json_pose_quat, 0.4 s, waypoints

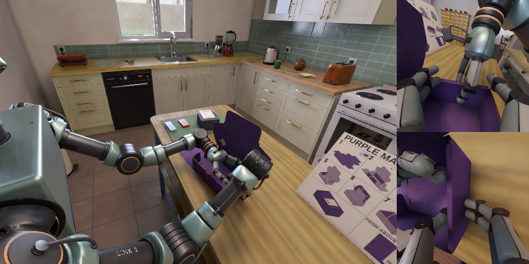R 626 -106 890, 17 38 -91, 6 -92 -38, 10, tips 0 -16 146, 12 11 144, -12 11 146. L 631 -90 950, 2 -98 -20, -99 -4 11, 88, tips 0 54 146, 12 -52 147, -12 -50 146. Base. Camera 193 -442 1473, 50 69 -52, 82 -58 3
{"right": {"position": [0.626, -0.106, 0.890], "rotation": [0.195, -0.977, -0.014, -0.088], "gripper": 0.010, "thumb": [0.000, -0.016, 0.146], "index": [0.012, 0.011, 0.144], "middle": [-0.012, 0.011, 0.146]}, "left": {"position": [0.631, -0.090, 0.950], "rotation": [0.469, 0.583, -0.510, 0.425], "gripper": 0.088, "thumb": [0.000, 0.054, 0.146], "index": [0.012, -0.052, 0.147], "middle": [-0.012, -0.050, 0.146]}, "base": [0.000, 0.000, 0.000]}

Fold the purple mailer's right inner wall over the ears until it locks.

{"right": {"position": [0.632, -0.098, 0.950], "rotation": [0.197, -0.976, -0.021, -0.087], "gripper": 0.040, "thumb": [0.000, -0.030, 0.145], "index": [0.012, 0.028, 0.146], "middle": [-0.012, 0.030, 0.146]}, "left": {"position": [0.631, -0.090, 0.940], "rotation": [0.479, 0.608, -0.492, 0.398], "gripper": 0.096, "thumb": [0.000, 0.054, 0.145], "index": [0.012, -0.053, 0.147], "middle": [-0.012, -0.065, 0.145]}}
